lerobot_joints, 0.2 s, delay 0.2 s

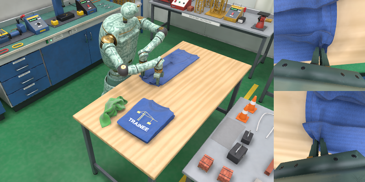R joints 83 30 -74 91 111 -118 -97, 553 -150 818, 1 -1 -100, -23 97 -1, 8. L joints 108 -11 -108 90 119 -84 98, 384 -122 818, 0 -1 -100, -44 -90 1, 5. Torso joints 222. Base. Camera 1286 -1511 2033, -44 63 -65, 82 57 -1
{"right_j1.pos": 82.8, "right_j2.pos": 30.3, "right_j3.pos": -73.7, "right_j4.pos": 90.8, "right_j5.pos": 111.1, "right_j6.pos": -117.6, "right_j7.pos": -96.8, "right_grip.pos": 7, "left_j1.pos": 108.3, "left_j2.pos": -11.3, "left_j3.pos": -107.8, "left_j4.pos": 90.5, "left_j5.pos": 119.2, "left_j6.pos": -84.1, "left_j7.pos": 98.3, "left_grip.pos": 5, "t1.pos": 222.2, "forward.pos": 0.0, "left.pos": 0.0, "turn_left.pos": 0.0}

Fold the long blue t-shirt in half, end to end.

{"right_j1.pos": 87.3, "right_j2.pos": 29.8, "right_j3.pos": -74.7, "right_j4.pos": 92.4, "right_j5.pos": 115.1, "right_j6.pos": -119.6, "right_j7.pos": -90.7, "right_grip.pos": 6, "left_j1.pos": 113.3, "left_j2.pos": -9.1, "left_j3.pos": -106.2, "left_j4.pos": 94.5, "left_j5.pos": 122.1, "left_j6.pos": -85.1, "left_j7.pos": 102.3, "left_grip.pos": 6, "t1.pos": 222.2, "forward.pos": 0.0, "left.pos": -0.1, "turn_left.pos": 0.0}
